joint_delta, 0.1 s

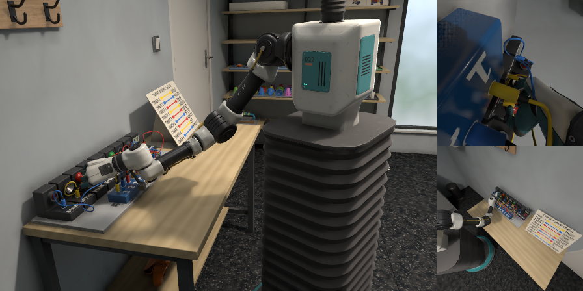R joints 11 33 59 -48 -24 17, 499 -633 789, 13 -90 -42, 99 13 1, 1, tips 17 35 106, 22 57 108, 6 45 63, -10 44 55, -23 42 51. Torso joints 325. Base. Camera 970 478 1307, -67 -66 -34, -69 72 -3

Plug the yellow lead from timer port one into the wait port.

R498500498495500504499t503518490i500483488m500500500r500500500l500500500 B500500500
